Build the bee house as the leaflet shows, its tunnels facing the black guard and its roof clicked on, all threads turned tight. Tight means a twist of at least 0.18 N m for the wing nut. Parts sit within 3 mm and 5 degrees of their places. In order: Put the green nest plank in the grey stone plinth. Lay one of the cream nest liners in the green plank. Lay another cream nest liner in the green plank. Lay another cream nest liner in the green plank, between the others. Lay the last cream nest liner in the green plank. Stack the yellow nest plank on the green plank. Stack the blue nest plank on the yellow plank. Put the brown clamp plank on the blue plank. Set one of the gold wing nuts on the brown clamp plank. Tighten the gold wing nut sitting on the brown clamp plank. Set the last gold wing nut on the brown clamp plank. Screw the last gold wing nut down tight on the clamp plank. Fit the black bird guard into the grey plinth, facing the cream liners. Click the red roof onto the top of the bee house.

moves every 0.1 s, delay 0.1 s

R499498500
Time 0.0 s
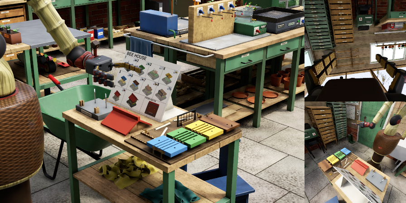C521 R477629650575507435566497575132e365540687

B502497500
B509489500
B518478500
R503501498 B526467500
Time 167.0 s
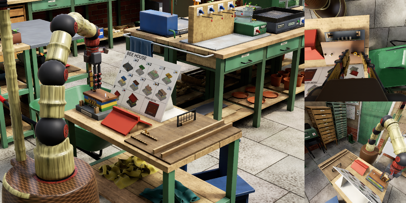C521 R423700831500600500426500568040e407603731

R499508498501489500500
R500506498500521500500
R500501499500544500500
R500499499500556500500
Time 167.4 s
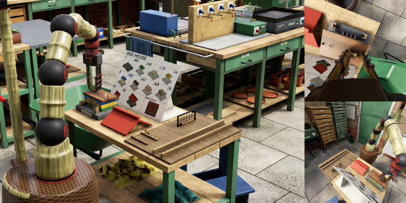C521 R423702831500600500414500551037e407603731

R500498498500559500500
R500498499500559500500
R500498501501559499500
R500498500500559499500
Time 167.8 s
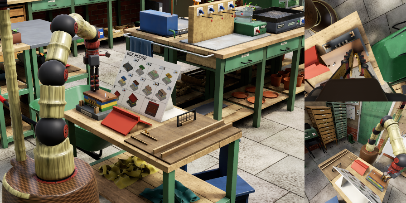C521 R423703831500600500476500597012e407603731

R500498499500559499500
R500498499500559500500
R500498499501559500500
R500498499501560500500
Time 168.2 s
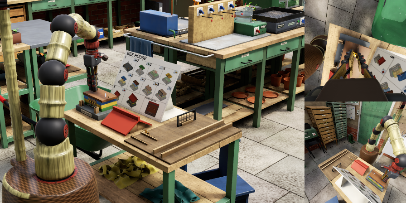C521 R422703831500600500554500584012e407603731

R500497498500560499500
R501497498500559500500
R500498498500559500500
R500498498500559500500
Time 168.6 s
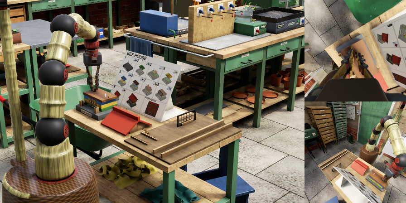C521 R422703831500600500599500517012e407603731

R500498498500559500500
R500498498500559500500
R500498498500559500500
R500498498500559499500
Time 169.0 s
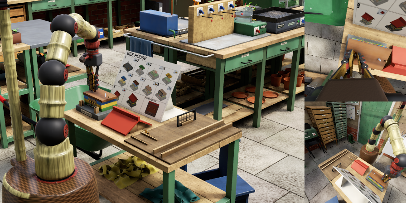C521 R422703831500600500580500440012e407603731

R500498498500560499500
R500498498500560500500
R500498498500559500500
R500498498500559500500
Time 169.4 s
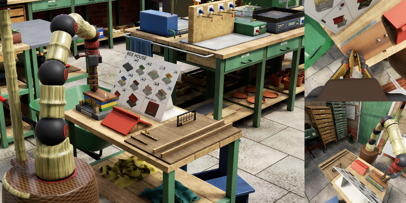C521 R423703831500600500510500400012e407603731

R500498498500559500500
R500498498500559500500
R500498498500559500500
R499498499500559500500
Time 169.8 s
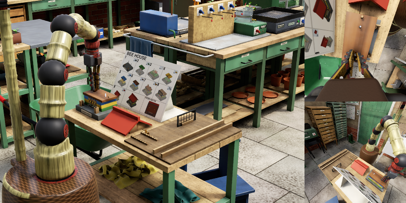C521 R423703831500600500434500425012e407603731

R499498499500556500500
R499498498500537500500
hold
hold
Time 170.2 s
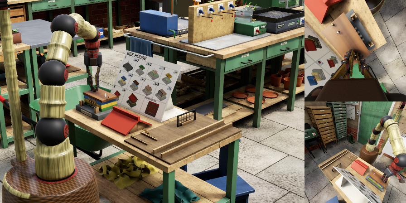C521 R423703831500600500401500487012e407603731

R500498499500500500500
hold
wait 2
R500493498500500500528
R500488498500496500500
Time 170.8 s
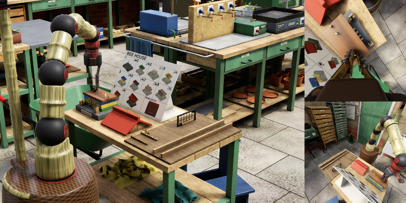C521 R423703831500600500401500489012e407603731

R500489499500477500500
R500495499500456500500
R500499499500444500500
R500498499501441500500
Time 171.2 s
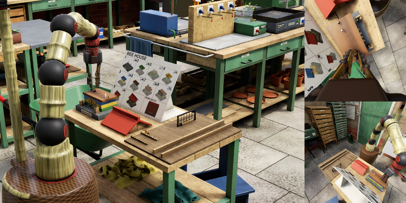C521 R423700831500600500408500460024e407603731

R499498498500441500500
R499498498500441500500
R500498498500441501500
R500498499500441501500
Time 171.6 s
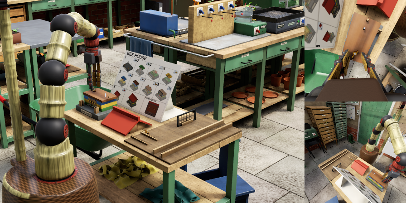C521 R422700831500600500466500406040e407603731

R500498498500441500500
R500498498500441500500
R500498498500441500500
R500498499500441500500
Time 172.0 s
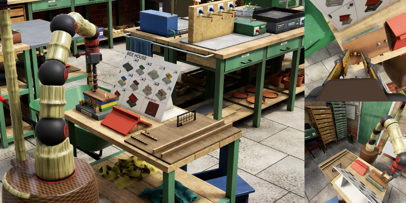C521 R423700831500600500546500411040e407602731

R500499499500441500500
R500498499500441501500
R500498498500441501500
R500498498500441500500
